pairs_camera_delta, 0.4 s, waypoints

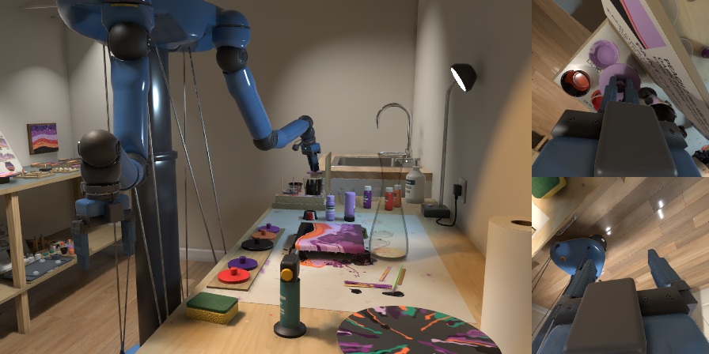R -329 163 878, 1 99 15, -60 13 -79, 94. L 235 -42 2035, 23 94 25, 44 13 -89, 16. Base. Camera 426, -1 -99 -15

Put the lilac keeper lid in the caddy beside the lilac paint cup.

R: position x=+0 y=+0 z=+0 | L: position x=+20 y=+29 z=+60 rotation rx=+0.6 ry=-4.0 rz=-0.6 grip=-15 | base forward=+0 left=+0 turn_left=+0.0
